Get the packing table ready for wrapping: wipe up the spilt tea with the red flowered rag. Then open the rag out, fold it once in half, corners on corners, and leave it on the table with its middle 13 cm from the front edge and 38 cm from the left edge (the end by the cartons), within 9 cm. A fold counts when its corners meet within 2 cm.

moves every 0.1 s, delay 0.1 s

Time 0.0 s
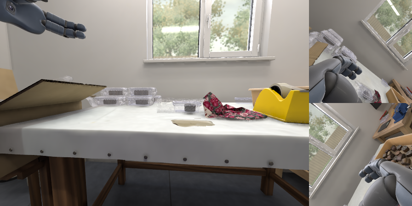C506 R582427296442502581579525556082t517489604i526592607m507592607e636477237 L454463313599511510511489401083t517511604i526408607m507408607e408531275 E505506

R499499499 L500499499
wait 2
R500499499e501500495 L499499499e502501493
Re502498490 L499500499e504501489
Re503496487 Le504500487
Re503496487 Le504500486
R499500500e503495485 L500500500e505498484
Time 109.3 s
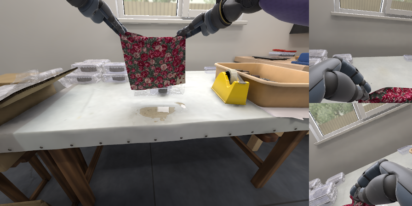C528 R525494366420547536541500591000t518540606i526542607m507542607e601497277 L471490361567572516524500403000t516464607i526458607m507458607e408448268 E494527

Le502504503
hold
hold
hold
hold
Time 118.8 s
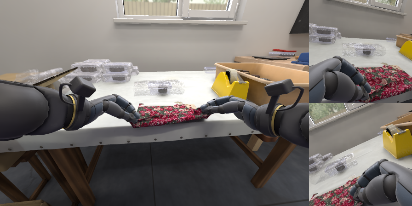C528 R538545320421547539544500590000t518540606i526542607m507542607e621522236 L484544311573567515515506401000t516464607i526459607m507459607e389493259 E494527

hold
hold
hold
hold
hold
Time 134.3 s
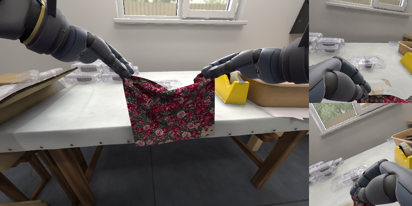C528 R532522317419547533538500593000t518540606i526542607m507542607e625509246 L482518312569571513519500402000t516463606i526458607m507458607e389466262 E494527

R499530506e492515496 L499532505e504525505
R498525512500500501500e490513501 L498527511e506520505
R498521517 L498522517e507516505
R497518521500501500500 L498520521e508513506
R497514523499502499500 L498517522500499501500e510509507
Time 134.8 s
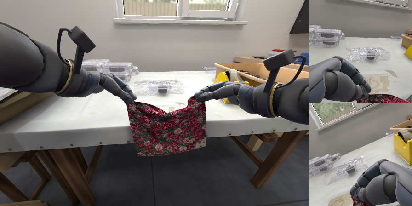C528 R532537323418547533538500593000t518540606i526542607m507542607e620516246 L482534319569571513518499402000t516463606i526458607m507458607e392477264 E494527

R497514521498503499500 L498516520499498502500e513507508
R498513519497506499500 L498514519499497503500e515503509
R498512517495509498500 L498514517498495505500
R497511516493511497500 L499513516497494507500
R497510515492512497500 L499512516496493508500
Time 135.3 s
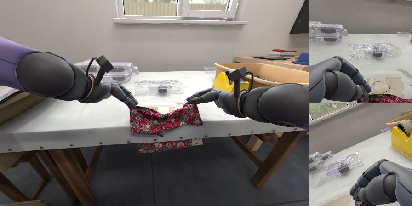C528 R531545334423551539548505588000t518540606i526542607m507542607e612521252 L481544330564575514524498403000t517463606i526459607m507459607e400478269 E494527

R498510514492512497500 L499512515496493508500
R498509514493512497500 L499511514497493507500
R498507512494510497500 L499509512497495506500
R498505510496507498500 L499507510498496505500
R498502508498504499500 L499503508499497503500
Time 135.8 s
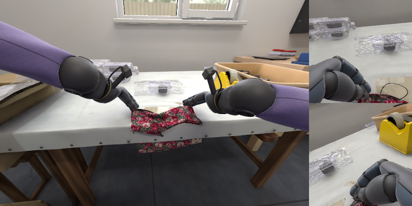C528 R530551342435560546565513575000t518540606i526541607m507541607e602525258 L480551338552584515535495407000t517463606i526459607m507459607e411477274 E494527

R499500506 L499502505e509499503
R499499505 L499499504
R499498504500500500500 L499498505
R499499504 L499498505
R499499505 L499499505
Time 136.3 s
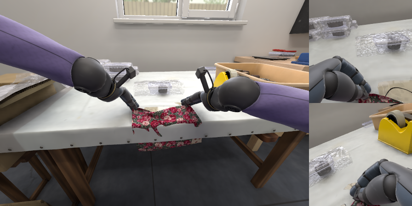C528 R529552346436561547567514573000t518540606i526541607m507541607e599525260 L479552341551585516537495407000t517463606i526459607m507459607e413477275 E494527

R499498505 L499499505
R500498505 L499499504
R500498504e497497506 L499498504
R499498504e497497507 L499498504
R499499505 L499498505
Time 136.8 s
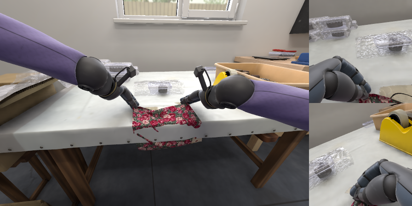C528 R529552349436561547567513573000t518540606i526541607m507541607e598524262 L479552344551585516537495407000t517463606i526459607m507459607e415477275 E494527

R499499505 L499499505
R499498504 L499498504
R499498504 L499499504
R499499505 L499499505
R499499505 L499499504
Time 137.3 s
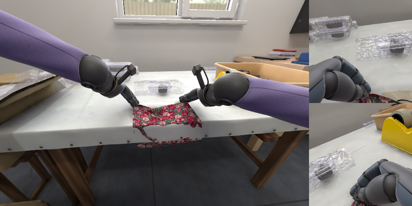C528 R529552352436561547567514573000t518540606i526541607m507541607e597523263 L479551347551585516537495407000t517463606i526459607m507459607e416477276 E494527

R499498505 L499498505
R500498505 L499498504
R500498504 L499499504
R499498504 L499499504
R499499505 L499499504
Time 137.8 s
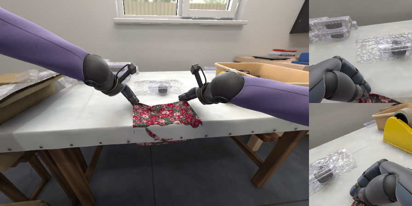C528 R529551355436561547567513573000t518540606i526541607m507541607e595523265 L479551350551585516537495407000t517463606i526459607m507459607e418477276 E494527

R499499505 L499499505e502508500
R499498504 L499499505e502510500
R499498504 L499498504e502508500
R499498505 L499497504e503506500
R499499505 L499499504e503507500
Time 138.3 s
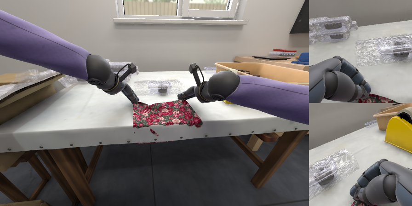C528 R528551358436561547567514573000t518540606i526541607m507541607e593522266 L479551353551585516537495407000t517463606i526459607m507459607e418480276 E494527

R499499505 L499499504e504507500
R499499504 L499499504e504508500
R500498504 L499498504e503507500
R500498503 L500498503e503507500
R500498502 L500499502
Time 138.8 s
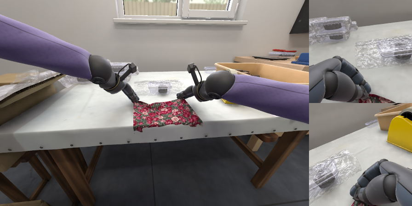C528 R528552361436561547567514573000t518540606i526541607m507541607e592522268 L478552356551585516537495407000t517463606i526459607m507459607e419484276 E494527

R499498501
hold
L499498499
hold
hold
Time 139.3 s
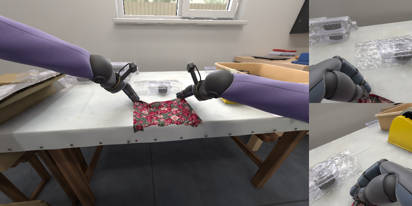C528 R528552361436561547567514573000t518540606i526541607m507541607e591521268 L478552357551585516537495407000t517463606i526459607m507459607e419484276 E494527

hold
R500497499 L499497499
R501494499 L499495499
R502490499 L499491498
R502488499 L498487498
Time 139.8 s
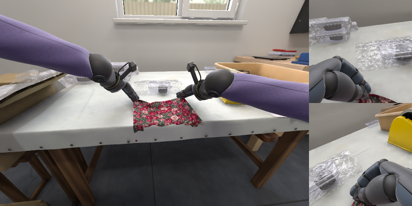C528 R528550361436561547567513573000t518540606i526541607m507541607e592521268 L478551357551585516537495407000t517463606i526459607m507459607e418483276 E494527

R502484499 L497484498
R502481499 L497481499
R502479500501498500500e506490505 L497478499501501499500
R501477500503496500500e508489505 L498476499502502497500
R502475500504495501500 L498473499502502496500
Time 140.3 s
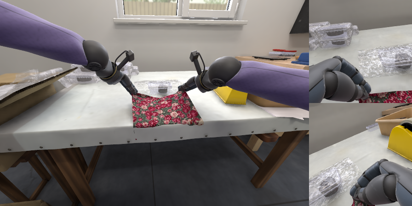C528 R529541362435561546565513575000t518540606i526541607m507541607e595517270 L477541357552584516536496407000t516463606i526459607m507459607e414477275 E494527

R501473500505494502500 L499471499502503496500e493485498
R501472500506493502500 L499469500503504496500e493484497
R500471500506493502500 L499468500503504495500e493487497
R500471500506493502500 L499469500503504495500e493489497
R499471500506492502500 L499469500503504495500e493490497
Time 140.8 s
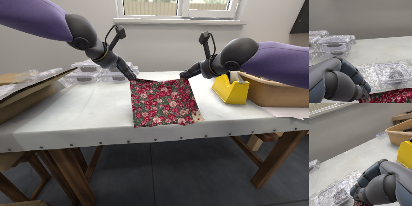C528 R529527362428554544556507583000t518540606i526541607m507541607e601512270 L476525358560579517530497405000t516462606i526459607m507459607e409469273 E494527

R500473500506493502500 L500469500503503495500e494490497
R500472500505494502500 L499469500503503495500e495489497
R500472501504495501500 L499470500502503496500
R500472502503496501500 L499471501501502497500
R500473503502498501500 L499472502
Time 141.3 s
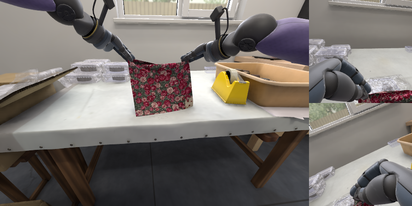C528 R529512363422548540546501589000t518540606i526541607m507541607e604505271 L476509358567573516524499403000t516462606i526458607m507458607e406463271 E494527

R500474503501499500500 L499473503
R499474503 L499474503
R499474503e497485508 L500474503
R499477503 L500476502501500500500
R500480502 L500480501
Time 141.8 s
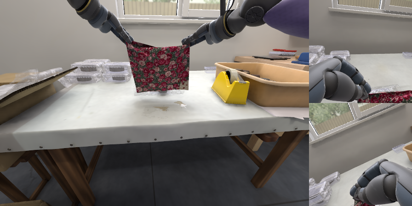C528 R529498366421547539544500590000t518540606i526541607m507541607e604498275 L476495361568572516524499403000t516462606i526458607m507458607e407458270 E494527

R499486501 L499485501
R499490500 L500490500
L500495499
R500497499
hold
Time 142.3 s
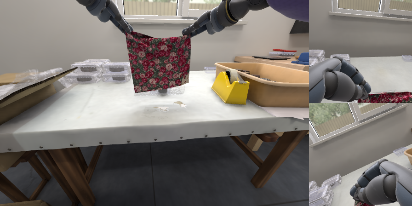C528 R529494366421547539545500590000t518540606i526541607m507541607e603497276 L476490362567572516524500403000t516462606i526458607m507458607e407457270 E494527

hold
hold
hold
hold
hold
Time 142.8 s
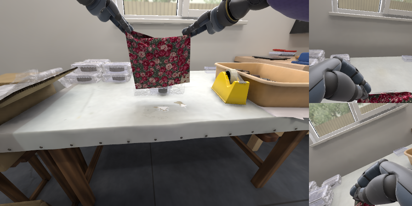C528 R529493366421547539545500590000t518540606i526541607m507541607e603497276 L476490362568572516524500403000t516462606i526458607m507458607e407457270 E494527

hold
hold
L500499498
hold
hold
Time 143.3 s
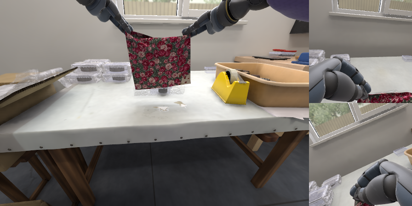C528 R529493366421547539545500590000t518540606i526541607m507541607e603497276 L476490362567572516524500403000t516462606i526458607m507458607e407457270 E494527

hold
hold
hold
hold
hold
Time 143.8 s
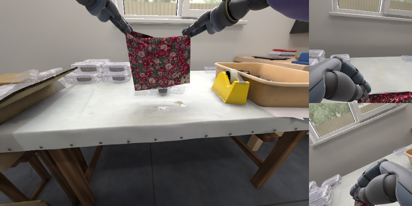C528 R529494366421547539545500590000t518540606i526541607m507541607e603497276 L476490362568572516524500403000t516462606i526458607m507458607e407457270 E494527

hold
hold
hold
hold
hold
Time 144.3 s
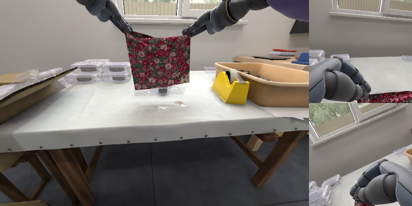C528 R529493366421547539545500590000t518540606i526541607m507541607e603497276 L476490362568572516524500403000t516463606i526458607m507458607e407457270 E494527

hold
hold
hold
hold
hold
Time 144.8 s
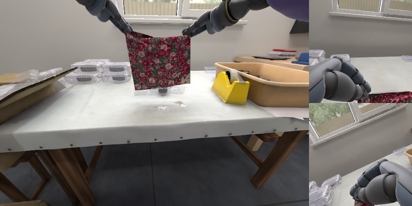C528 R529493366421547539545500590000t518540606i526541607m507541607e603497276 L476490362568572516524500403000t516463606i526458607m507458607e407457270 E494527

hold
hold
hold
hold
hold
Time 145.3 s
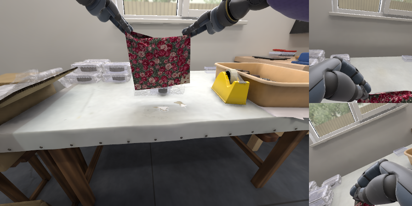C528 R529493366421547539545500590000t518540606i526541607m507541607e603497276 L476490362568572516524500403000t516463606i526458607m507458607e407457270 E494527

hold
hold
hold
hold
hold
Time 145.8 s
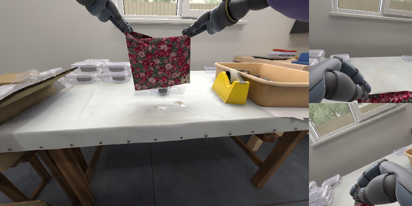C528 R529493366421547539545500590000t518540606i526541607m507541607e603497276 L476490362568572516524500403000t516463606i526458607m507458607e407457270 E494527

hold
hold
hold
hold
hold
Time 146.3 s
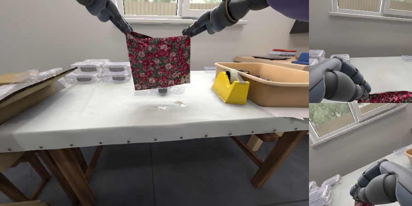C528 R529493366421547539545500590000t518540606i526541607m507541607e603497276 L476490362567572516524500403000t516463606i526458607m507458607e407457270 E494527

hold
hold
hold
hold
hold
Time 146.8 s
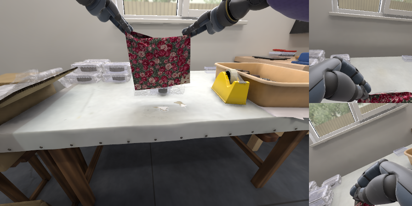C528 R529493366421547539545500590000t518540606i526541607m507541607e603497276 L476490362568572516524500403000t517463606i526458607m507458607e407457270 E494527

hold
hold
hold
hold
hold
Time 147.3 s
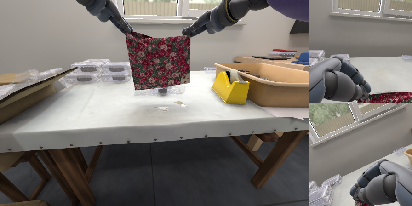C528 R529493366421547539545500590000t518540606i526541607m507541607e603497276 L476490362567572517524500403000t516463606i526458607m507458607e407457270 E494527

hold
hold
hold
hold
hold
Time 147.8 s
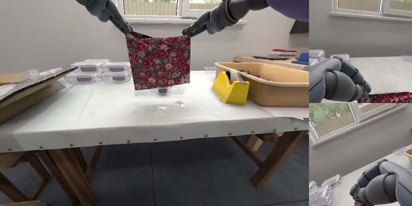C528 R529493366421547539545500590000t518540606i526541607m507541607e603497276 L476490362568572516524500403000t516463606i526458607m507458607e407457270 E494527

hold
hold
hold
hold
hold
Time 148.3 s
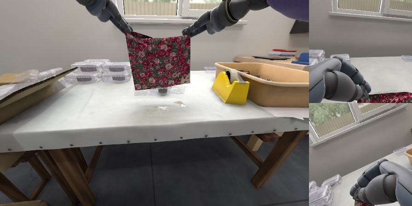C528 R529493366421547539545500590000t518540606i526541607m507541607e603497276 L476490362568572516524500403000t516463606i526458607m507458607e407457270 E494527

hold
hold
hold
hold
hold
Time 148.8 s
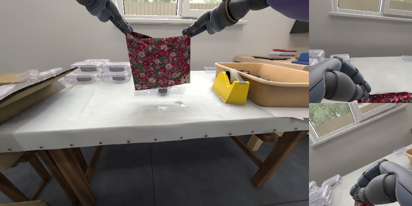C528 R529493366421547539545500590000t518540606i526541607m507541607e603497276 L476490362568572516524500403000t517463606i526458607m507458607e407457270 E494527

hold
hold
L501499498
hold
hold
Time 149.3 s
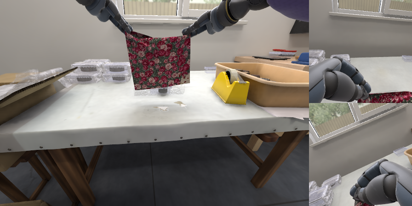C528 R529493366421547539545500590000t518540606i526541607m507541607e603497276 L476490362568572516524500403000t516463606i526458607m507458607e407457270 E494527

hold
hold
hold
hold
hold
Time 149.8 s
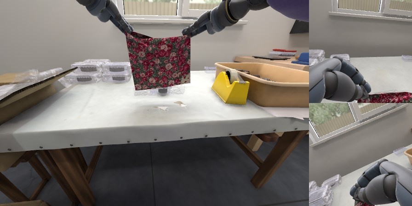C528 R529493366421547539545500590000t518540606i526541607m507541607e603497276 L476490362568572516524500403000t517463606i526458607m507458607e407457270 E494527

hold
hold
hold
hold
hold
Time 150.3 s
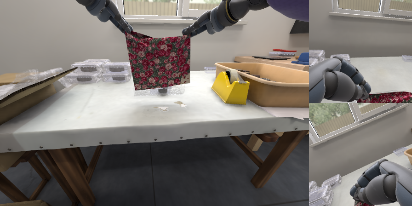C528 R529494366421547539545500590000t518540606i526541607m507541607e603497276 L476490362568572517524500403000t516462606i526458607m507458607e407457270 E494527

hold
hold
hold
hold
hold
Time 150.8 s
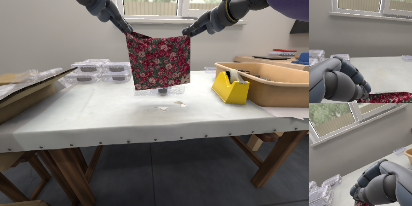C528 R529493366421547539545500590000t518540606i526541607m507541607e603497276 L476490362568572516524500403000t516463606i526458607m507458607e407457270 E494527

hold
hold
hold
hold
hold
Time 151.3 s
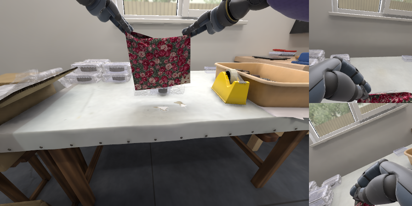C528 R529493366421547539545500590000t518540606i526541607m507541607e603497276 L476490362568572516524500403000t517463606i526458607m507458607e407457270 E494527

hold
hold
hold
R501499494 L502500493e501497500
R504500487 L504501486e497494497
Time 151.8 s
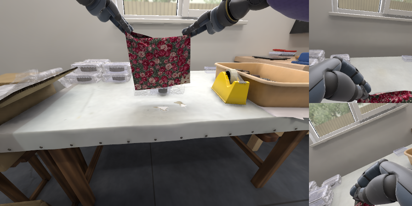C528 R529494366421547539544500590000t518540606i526541607m507541607e604497276 L476490362568572516524500403000t516462606i526458607m507458607e407456270 E494527

R509502477 L508501476e493493495
R512503467 L511502467e491492494
R514505459 L515505459e489492492
R516505455 L516506455e488495492
R516506453 L517507453e489500494
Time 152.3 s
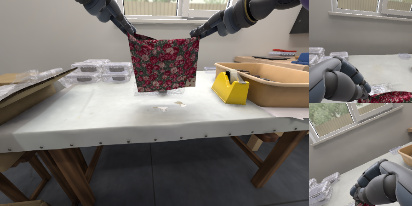C528 R535496350421547539545500589000t518540606i526541607m507541607e616499265 L482493346567572517524500403000t516462606i526458607m507458607e401451266 E494527

R516507453 L516507453e492502496
R515508455 L515509455e494505498
R514512457 L515513457e498507501
R511519463 L512520462
R509524470 L510525469
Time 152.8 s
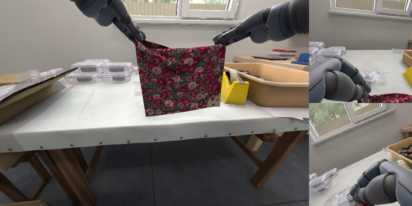C528 R543502327421547540545500589000t518540606i526541607m507541607e630497247 L490499322567572517524501403000t516462606i526458607m507458607e398455265 E494527

R506531478 L507531478
R504535487e505506486 L505536486499501500500e503526507
R502538495e500511492 L502541494e504528507
R501540500 L501542499e504531506
R500539505 L500540504e506530505
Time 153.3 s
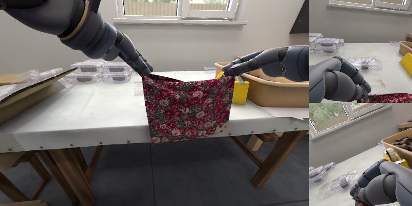C528 R546521319421547539544500590000t518540605i526541607m507541607e632501240 L493518314567572516524500403000t516463606i526458607m507458607e399469269 E494527

R500536509 L499538508e505529503
R499531512 L498534512e506525502
R498528515 L498531515e507522502
R498525518 L498527517e509518503
R498523520 L497525518e509516503
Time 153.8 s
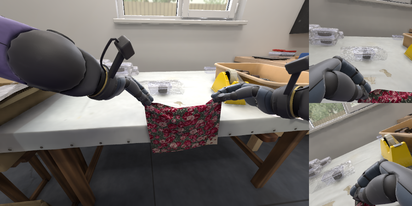C528 R546540325421548539544500590000t518540605i526541607m507541607e626512241 L493538321567572516523499403000t516463606i526458608m507458608e402482270 E494527

R497518521 L497521519e509514502
R497515521 L497517519e509513502
R497513521 L497514519e510510503
R497511521 L498512519e511508503
R498508518 L498509517e510506503
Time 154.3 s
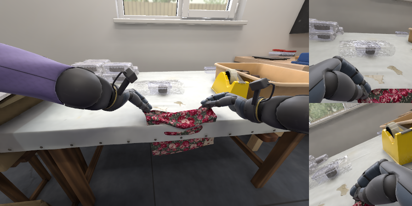C528 R544550337421548539544500590000t518540605i526541607m507541607e619518247 L492549332567572516523499403000t517462606i526459607m507458607e407488271 E494527

R498505515 L498506513e509505503
R498503511 L498504509e507503502
R498500508 L498500507e505501502
R498499506 L498499506e504500502
R499498506 L498499506e504500502
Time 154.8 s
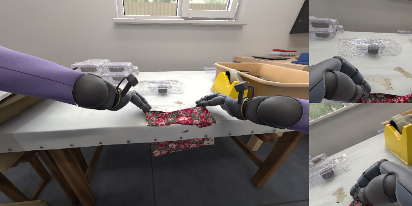C528 R543553344421548539544500590000t518540606i526541607m507541607e615519251 L491552338568572516523499403000t517462606i526459607m507459607e410489272 E494527

R499498506 L498498506e504499501
R498498505 L499498505e505499501
R498498505 L498498505e504499502
R498499506 L498499505e504500502
R498499506 L498499505e504500502
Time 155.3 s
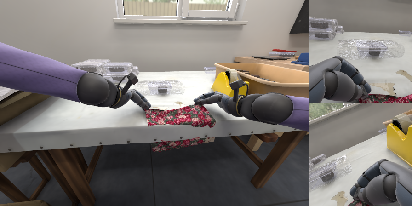C528 R543553348421548539544500590000t518540606i526541607m507541607e613519254 L490552342567572516524499403000t517462606i526459607m507459607e411489273 E494527

R499498506 L498498505e505499501
R499499505 L498498505e505499501
R498498505 L499498505e505500502
R498499506 L498499505e505500502
R498498506 L498499505e505500502
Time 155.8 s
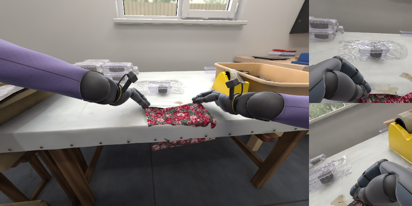C528 R542553352421548539544500590000t518540606i526541607m507541607e611518256 L490552345568572516524499403000t517462606i526459607m507459607e413488274 E494527

R499498505 L498498505e505500502
R498499505500500501500 L499499504e506500502
R498498506 L498498505e506499502
R498498506 L498498505e506499502
R499499506 L499499505e506500502
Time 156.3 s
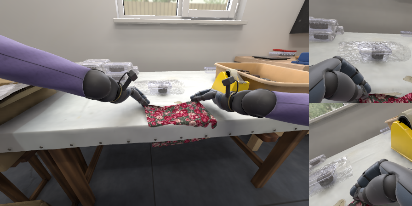C528 R542552355421547539544500590000t518540605i526541607m507541607e609518259 L489552348567572516524499403000t517462606i526459607m507459607e415487274 E494527

R499499506 L499499505e507500502
R498498505 L498498505e506500501
R498498505 L498498505501500500500e506499501
R498499505 L498499505e507500502
R498499506 L498499505
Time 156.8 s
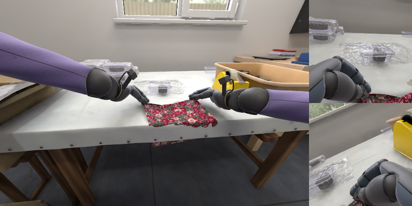C528 R541553359421547539544500590000t518540605i526541607m507541607e607517261 L488552351567572516524500403000t517462606i526459607m507459607e417487275 E494527

R499498506 L498498505
R499498506 L498498505
R498498506 L499498505
R498498505 L499498505
R498498505 L498499505
